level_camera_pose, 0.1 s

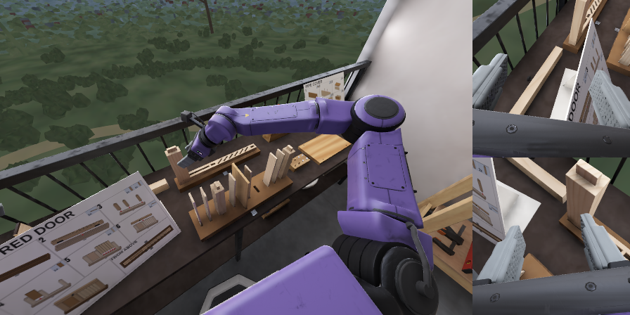R -174 401 377, -70 71 9, 13 0 99, 64. L -538 304 166, 43 49 76, 82 15 -56, 94. Base. Camera 1482, 0 73 68, 100 0 0
R456600344430571509513500599064 L365576292543549576582515444094 B500500500

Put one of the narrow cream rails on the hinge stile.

R462601340430571494491500600061
